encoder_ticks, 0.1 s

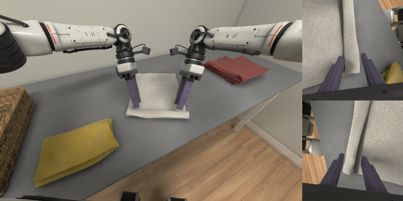R joints 107 12 -121 58 -37 93 -56, 477 -80 839, -44 18 -88, 90 6 -44, 43. L joints 106 22 -114 67 -43 90 -45, 468 101 839, -41 -23 -88, -90 -6 43, 43. Torso joints 215. Base. Head 6 46. Camera 150 8 1185, 69 7 -72, 10 -100 0
3268,2190,673,2703,1633,3106,1412,43,3253,2296,756,2813,1554,3077,1537,43,215,0,0,2048,2112,2569

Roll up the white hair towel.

3334,2251,675,2856,1591,2998,1458,47,3307,2350,755,2947,1504,2988,1587,47,214,0,0,2048,2112,2569
